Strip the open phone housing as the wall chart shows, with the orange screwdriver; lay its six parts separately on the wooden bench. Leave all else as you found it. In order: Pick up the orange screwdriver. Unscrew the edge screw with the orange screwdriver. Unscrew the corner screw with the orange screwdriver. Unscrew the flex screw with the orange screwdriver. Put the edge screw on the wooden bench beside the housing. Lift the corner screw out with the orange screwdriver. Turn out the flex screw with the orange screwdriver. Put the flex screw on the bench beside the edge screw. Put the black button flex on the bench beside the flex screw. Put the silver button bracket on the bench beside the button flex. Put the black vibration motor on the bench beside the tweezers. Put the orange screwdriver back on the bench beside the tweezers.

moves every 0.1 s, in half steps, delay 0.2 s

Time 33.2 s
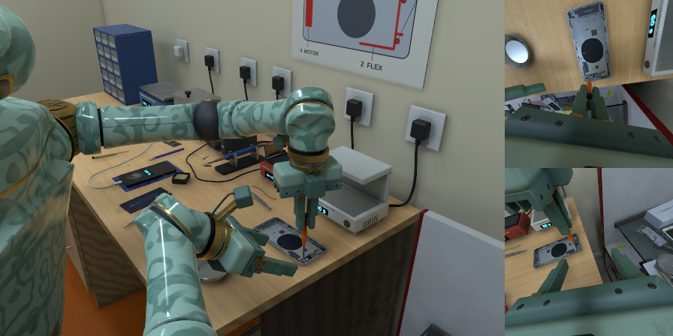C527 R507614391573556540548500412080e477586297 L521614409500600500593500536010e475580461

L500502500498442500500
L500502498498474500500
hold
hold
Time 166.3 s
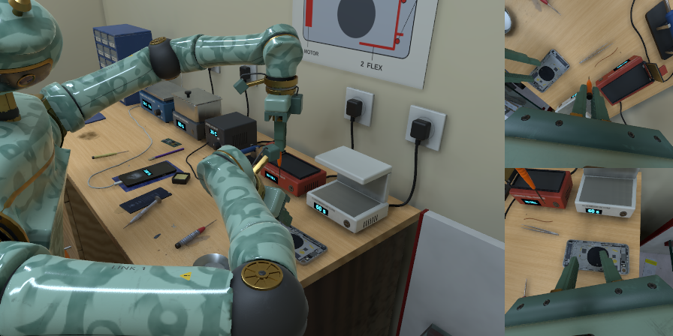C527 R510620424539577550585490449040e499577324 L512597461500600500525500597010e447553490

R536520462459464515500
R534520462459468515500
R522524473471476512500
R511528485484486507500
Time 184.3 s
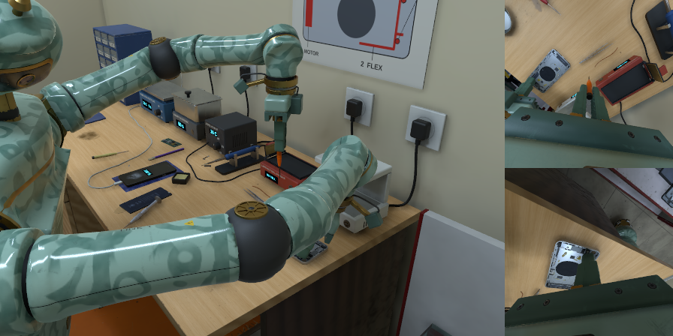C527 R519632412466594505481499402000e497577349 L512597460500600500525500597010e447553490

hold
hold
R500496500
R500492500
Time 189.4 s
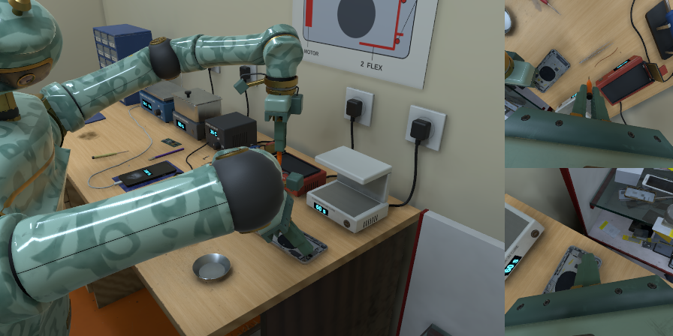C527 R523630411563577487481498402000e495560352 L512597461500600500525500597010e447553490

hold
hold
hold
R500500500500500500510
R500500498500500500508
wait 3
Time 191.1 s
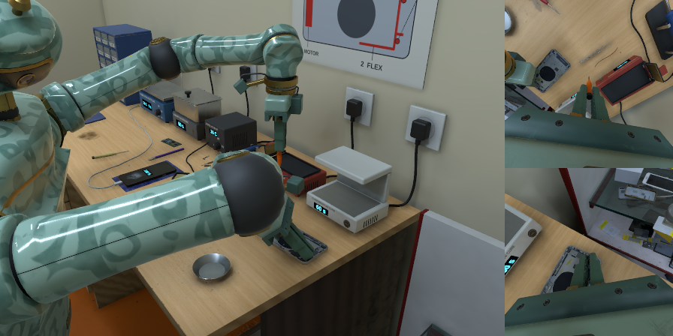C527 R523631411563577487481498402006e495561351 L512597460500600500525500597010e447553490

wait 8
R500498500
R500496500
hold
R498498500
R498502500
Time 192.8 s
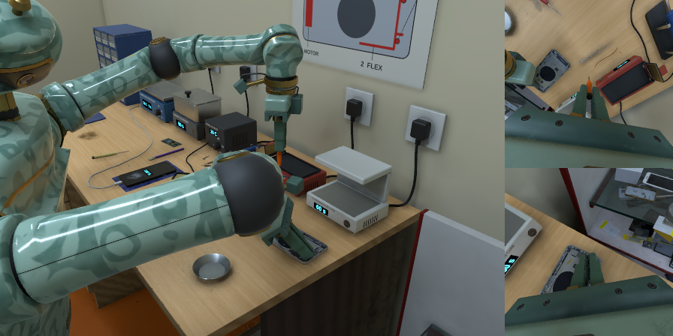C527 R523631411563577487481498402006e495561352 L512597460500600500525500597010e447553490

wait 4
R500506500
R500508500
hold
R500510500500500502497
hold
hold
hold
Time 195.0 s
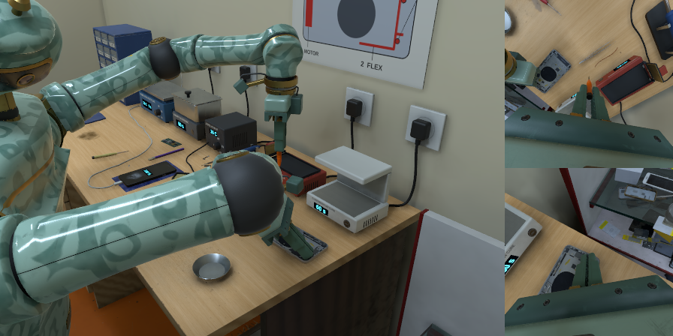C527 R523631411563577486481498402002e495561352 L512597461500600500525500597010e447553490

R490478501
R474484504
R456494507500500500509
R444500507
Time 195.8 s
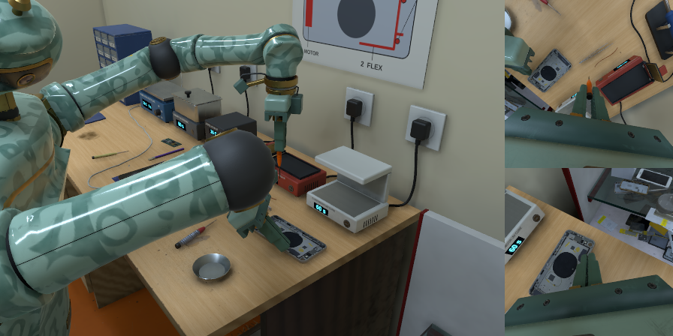C527 R510628413563577487481498402001e492556355 L512597461500600500525500597010e447553490

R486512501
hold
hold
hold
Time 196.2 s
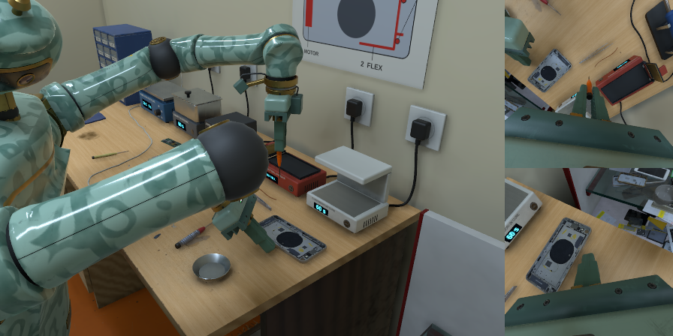C527 R505630413563577487481498402000e491555359 L512597461500600500525500597010e447553490

R516494497500502500513
R536490494500506502528
R558494490500512502500
R569498488502516504506
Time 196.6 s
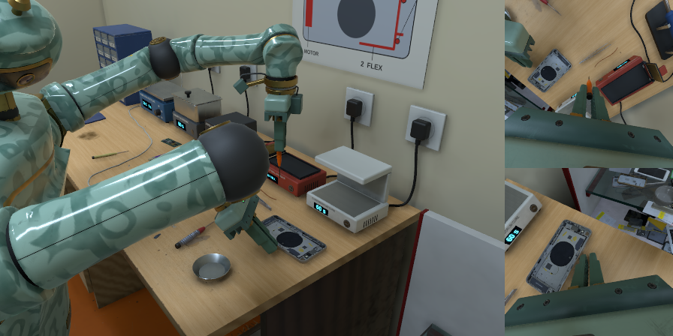C527 R507629413562577486480498402021e491555359 L512597461500600500525500597010e447553490

R563504488502516504500
R544508491502512502500
R522504497500506500500
hold
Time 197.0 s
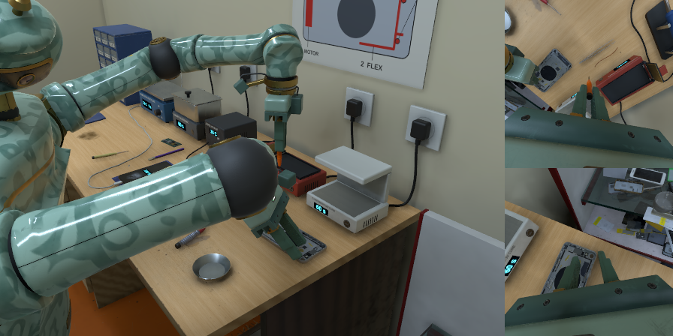C527 R520629411558579480470498405034e493558355 L512597460500600500525500597010e447553490

R500500500
hold
hold
hold
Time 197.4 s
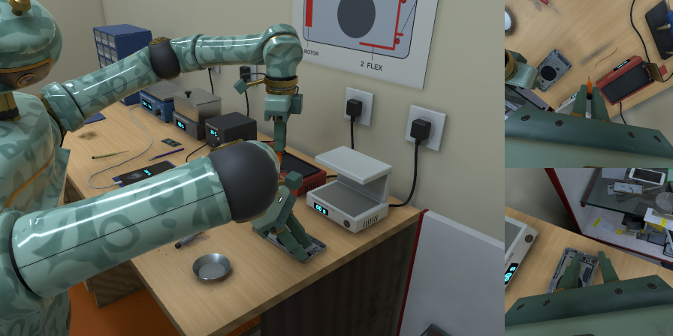C527 R522630411558579479469498405034e493559355 L512597461500600500525500597010e447553490

hold
R500498500500500500473
hold
hold
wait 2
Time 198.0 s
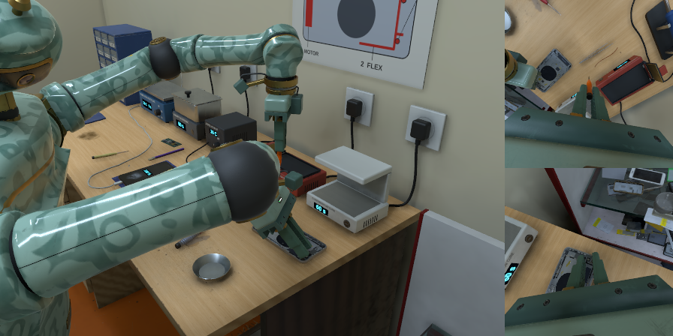C527 R522630411558579479469498405004e493559355 L512597461500600500525500597010e447553490

R500502500
hold
R500504500
R498506498
R498506498
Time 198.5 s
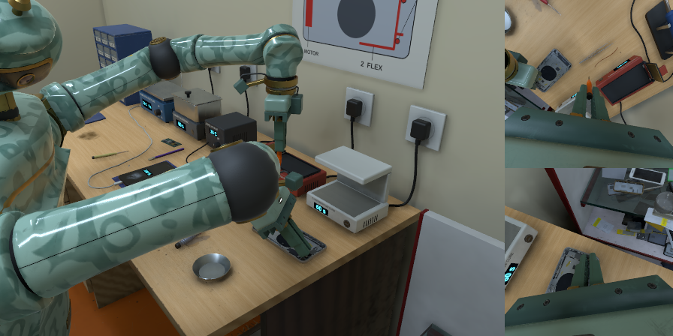C527 R522630411558579479469498405005e493559355 L512597461500600500525500597010e447553490

R500506500
R500506500
R500506500
R500500500
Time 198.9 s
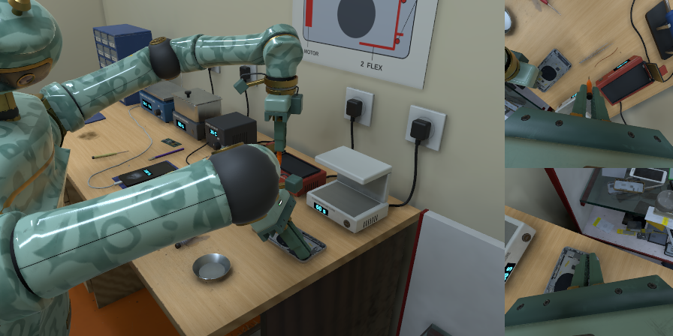C527 R522632411558579479469498405005e493560355 L512597461500600500525500597010e447553490

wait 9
R498500498
R498502498500500500497
hold
R500502500
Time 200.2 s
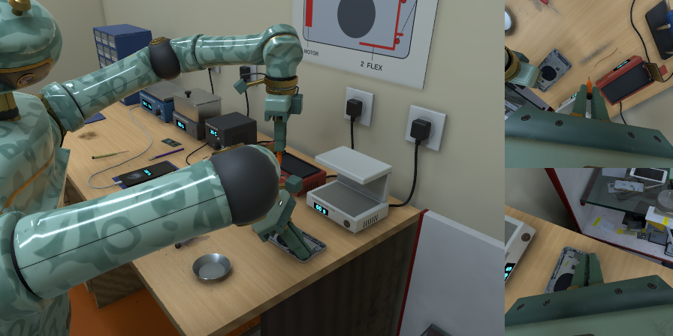C527 R522632411558579479469498405005e493560355 L512597461500600500525500597010e447553490

hold
hold
R500502500500500500509
hold
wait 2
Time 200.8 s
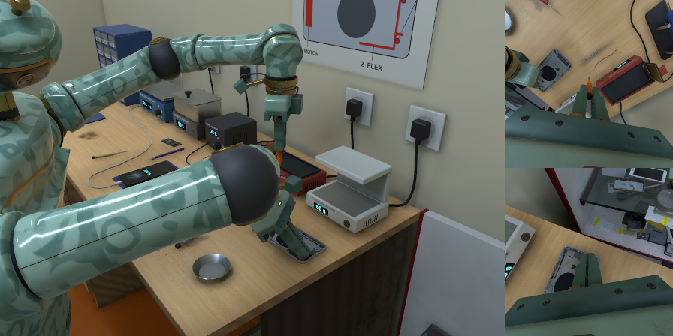C527 R521632411558579479469498405002e493560355 L512597460500600500525500597010e447553490

hold
R500498500
R500494500
R502490500
R500488500
R500490500
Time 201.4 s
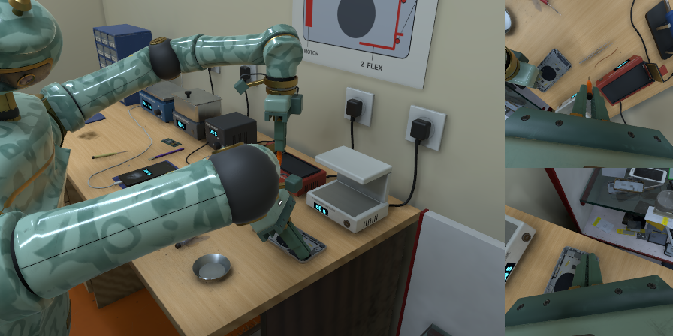C527 R521631411558579479469498405001e493560355 L512597461500600500525500597010e447553490

R500494500
hold
R500500500500500500523
hold
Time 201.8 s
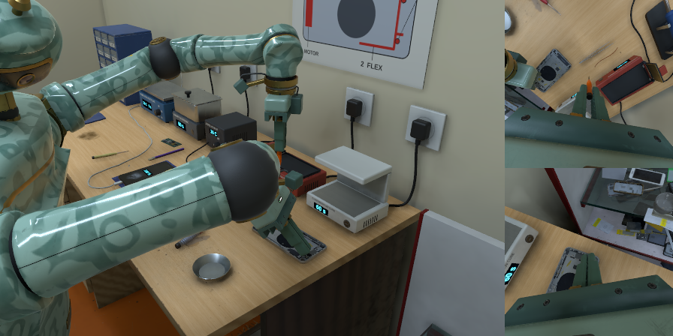C527 R522629411558579479469498405001e493559355 L512597461500600500525500597010e447553490

hold
hold
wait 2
R498498500500500500484
hold
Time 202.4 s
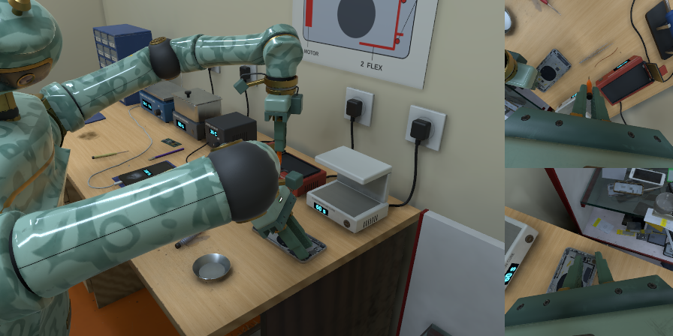C527 R522630411558579479469498405024e493559355 L512597461500600500525500597010e447553490

hold
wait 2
R500502498
hold
R500504498
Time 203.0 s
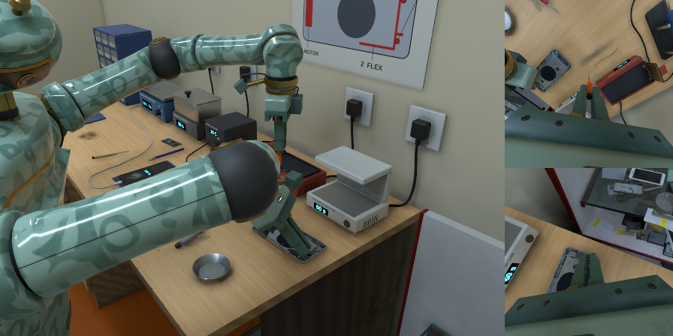C527 R522629411558579479469498405006e493559355 L512597461500600500525500597010e447553490

R500504500
R500506500
R500506500
R500506500
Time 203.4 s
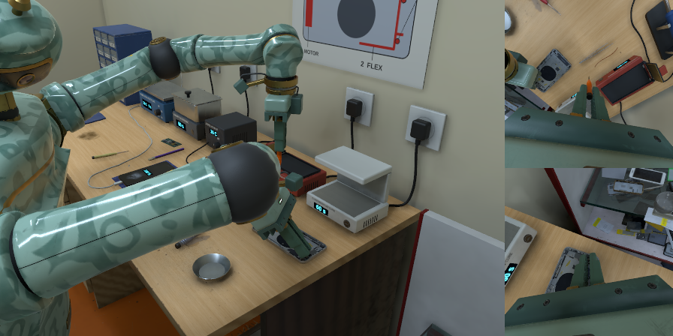C527 R522630411558579479469498405006e493559355 L512597461500600500525500597010e447553490

R500504500
R498504500
R498506498
R500500500
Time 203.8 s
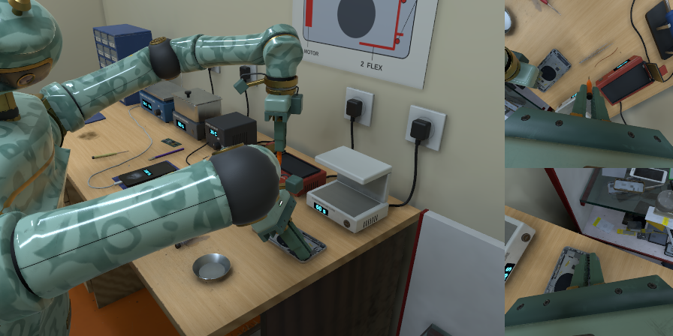C527 R522632411558579479469498405006e493560355 L512597461500600500525500597010e447553490

hold
hold
hold
hold
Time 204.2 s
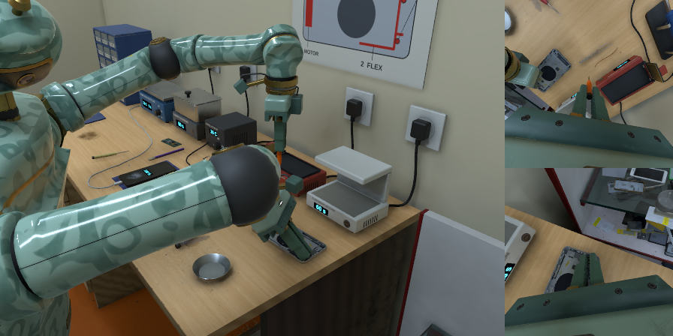C527 R522632411558579479469498405006e493560355 L512597461500600500525500597010e447553490

hold
R498500498
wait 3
R500498500
R500496500
hold
hold
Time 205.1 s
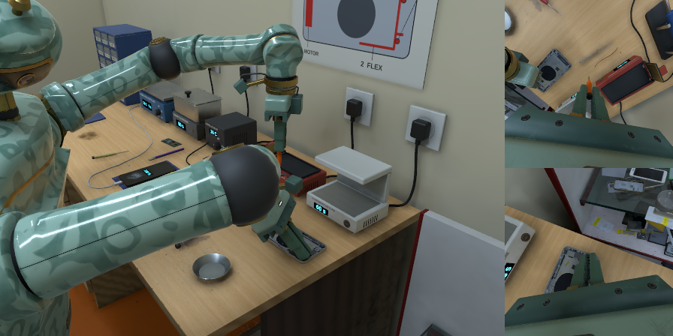C527 R522632410558579479469498405006e494560355 L512597461500600500525500597010e447553490

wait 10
R502500500
hold
hold
hold
hold
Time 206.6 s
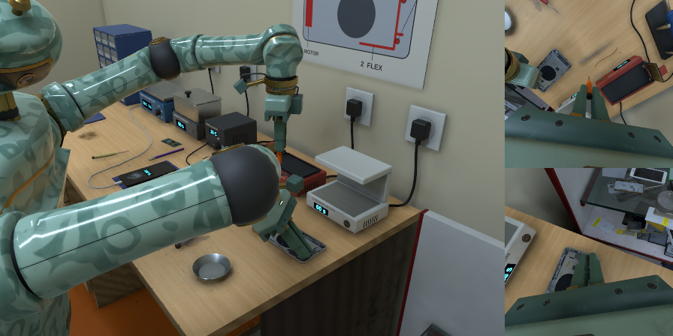C527 R522631411558579479469498405006e494560355 L512597461500600500525500597010e447553490

hold
hold
R500500498500500500497
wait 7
R498494500
R498492500
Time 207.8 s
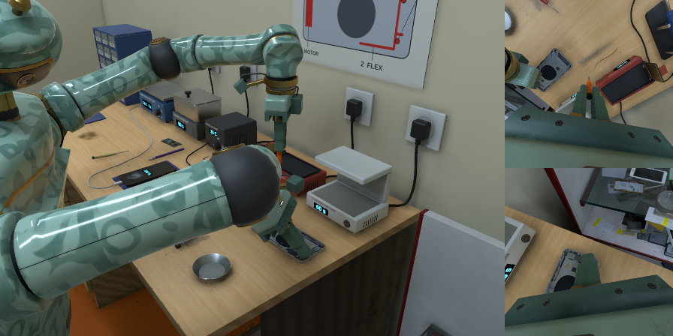C527 R522631410558579479469498405000e494560355 L512597461500600500525500597010e447553490

R500490500
R500490500500500500540
R500492500
hold
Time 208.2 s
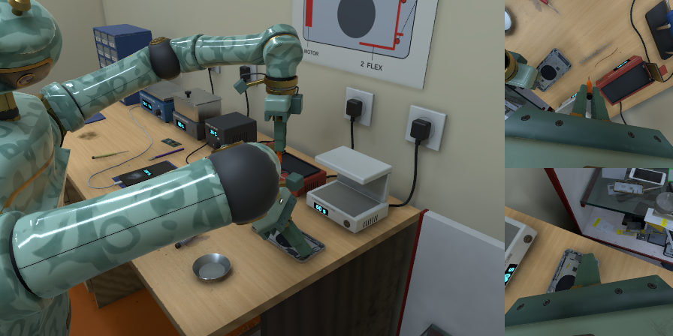C527 R522630410558579479469498405000e493560355 L512597461500600500525500597010e447553490

R500498500
hold
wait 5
R502494506501492516497
R505490512500486532500
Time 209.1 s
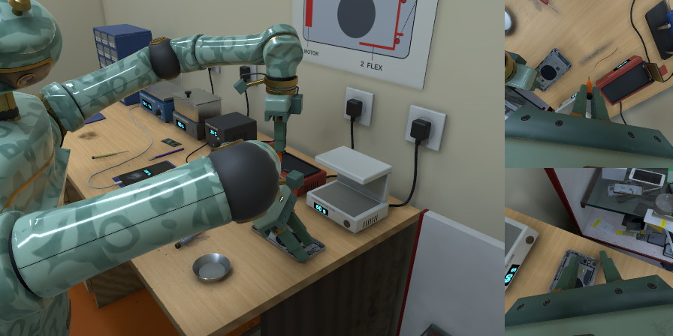C527 R522629410558579479469498405040e493559355 L512597461500600500525500597010e447553490

R507494516501482544495
R507500518501478548490
R507502520501476550500
R507502518501478550500
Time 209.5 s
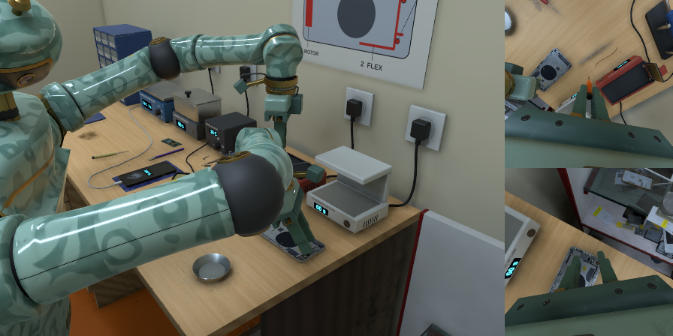C527 R523628413540590484480492402027e495561352 L512597461500600500525500597010e447553490

R507502518501478550500
R507504518501478550497
R507506516501478546500
R505510514500482538500
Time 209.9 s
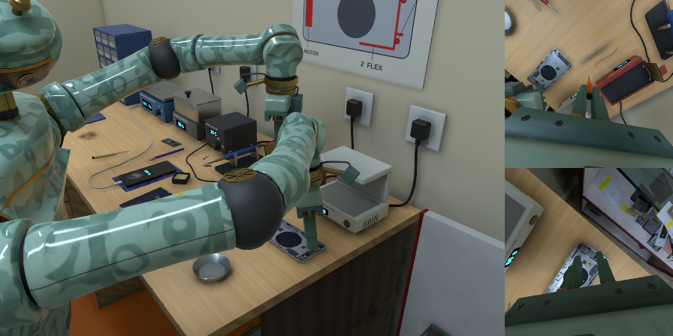C527 R525628417507599489500489401024e495568355 L512597461500600500525500597010e447553490

R502506508499490522500
R500502502
hold
hold
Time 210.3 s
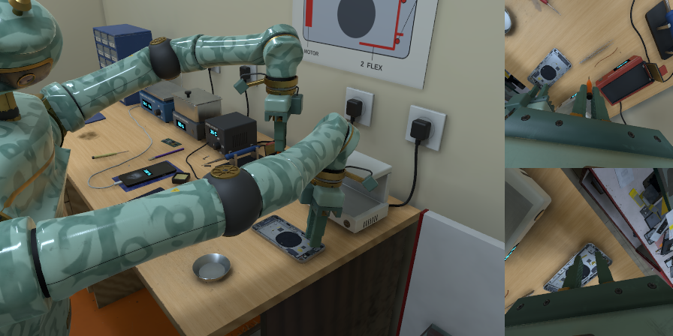C527 R526630419484598488513490401024e489575369 L512597461500600500525500597010e447553490

hold
hold
hold
R500500500502500500483
hold
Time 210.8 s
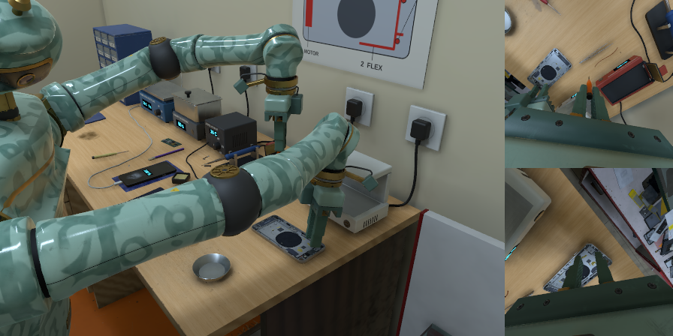C527 R526630419485598488513490401024e488575369 L512597461500600500525500597010e447553490

R498500500500500500500
R498498500
hold
R502500500
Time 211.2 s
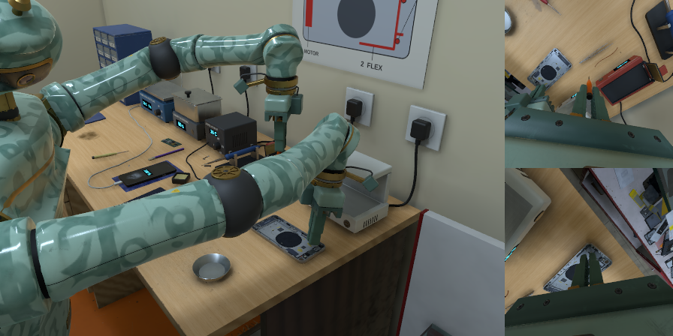C527 R526630419485598488513490401004e489575369 L512597461500600500525500597010e447553490

R502502500
R502504500
R502504500
R500504500
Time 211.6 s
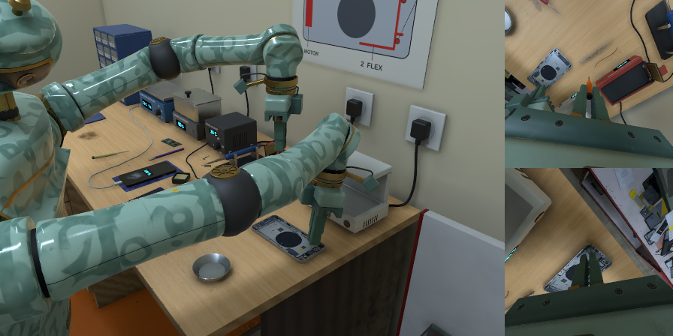C527 R526630419485598488513490401004e488575369 L512597461500600500525500597010e447553490

R498504500
R500506500
R500506500
R498506500
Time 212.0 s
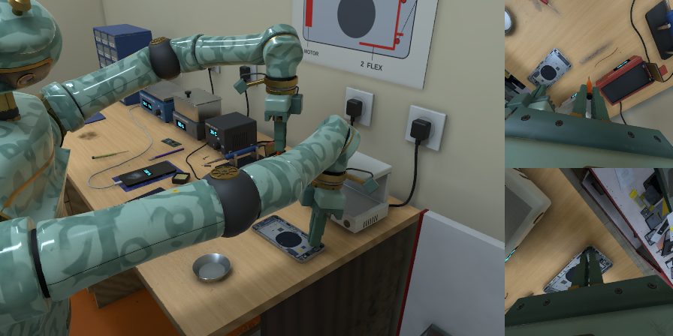C527 R526631419485598488513490401004e488575370 L512597461500600500525500597010e447553490

R498504500
R500504498
R500506500
R500500500
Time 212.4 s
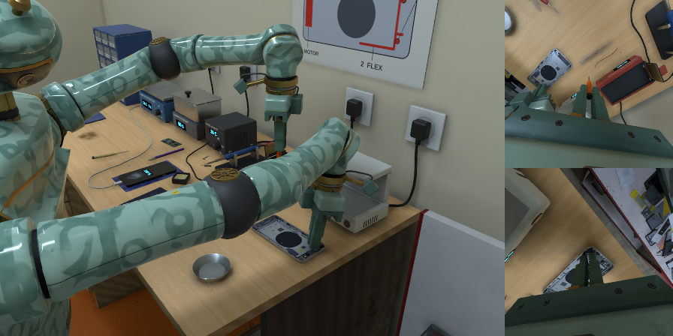C527 R526632419485598488513490401004e488576370 L512597460500600500525500597010e447553490

hold
hold
hold
hold
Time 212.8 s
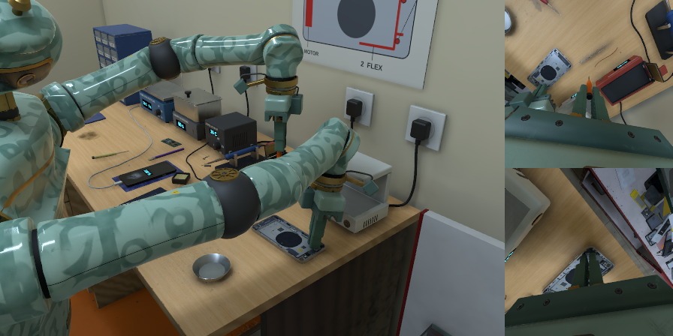C527 R526632419485598488513490401004e488576370 L512597461500600500525500597010e447553490

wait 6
R500504500500500500497
hold
hold
hold
hold
